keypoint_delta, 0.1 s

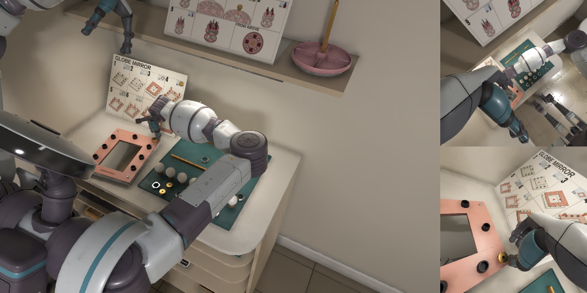R -271 968 1060, 0 100 1, -37 -1 93, 32, tips 19 34 152, 34 86 154, 9 86 155. L -325 430 882, -28 74 -61, -54 -65 -53, 119, tips 21 14 152, 30 -130 154, 6 -130 154. Base. Camera 1017, 2 70 71, 100 -3 0

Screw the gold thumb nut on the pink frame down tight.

R510501492503500493498500507t503492501i500500500m500500500 L500500500 B500500500
